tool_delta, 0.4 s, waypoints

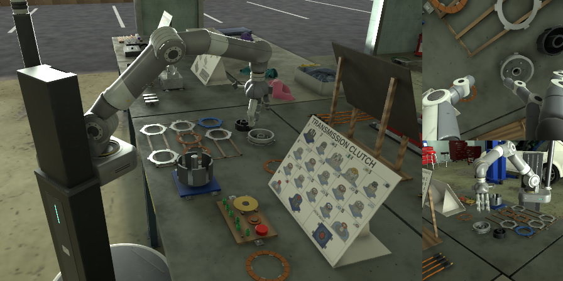R 186 610 1413, -1 100 0, 34 1 94, 62, tips 0 -51 176, 30 122 160, 0 34 178, -30 122 160. Base. Camera 1601, 0 45 89, 100 0 0

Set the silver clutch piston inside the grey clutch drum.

R489574552499500537479t500519500i500503497m500497500r500503497 B501500500
